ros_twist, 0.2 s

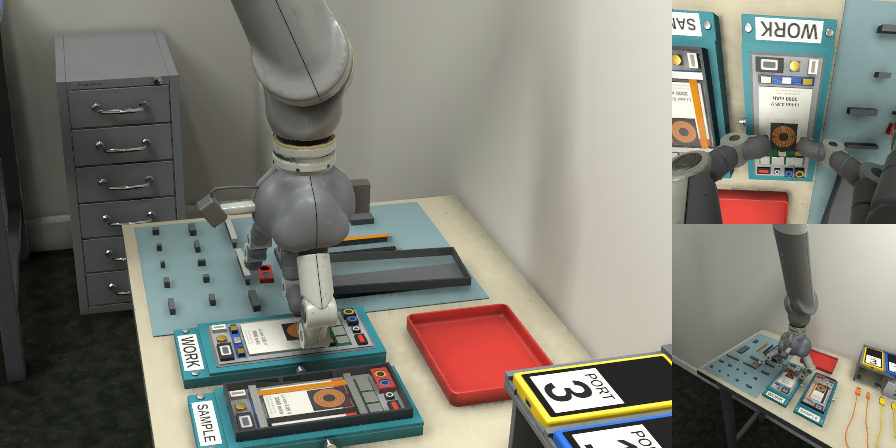R 497 -330 29, 0 0 -100, 19 98 0, 28, tips 0 -27 158, 30 124 157, 0 25 160, -30 125 157. Base. Camera 130 -1182 590, 38 81 -44, 91 -42 1

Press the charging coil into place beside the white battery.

twist: {linear: {x: 0.000, y: 0.000, z: 0.005}, angular: {x: 0.00, y: 0.00, z: 0.00}}
gripper: {position: 0.028}
thumb: {thumb_x: 0.000, thumb_y: 0.000, thumb_z: 0.000}
index: {index_x: 0.000, index_y: 0.000, index_z: 0.000}
middle: {middle_x: 0.000, middle_y: 0.000, middle_z: 0.000}
ring: {ring_x: 0.000, ring_y: 0.000, ring_z: 0.000}
cmd_vel: {linear: {x: 0.000, y: 0.000}, angular: {z: 0.00}}
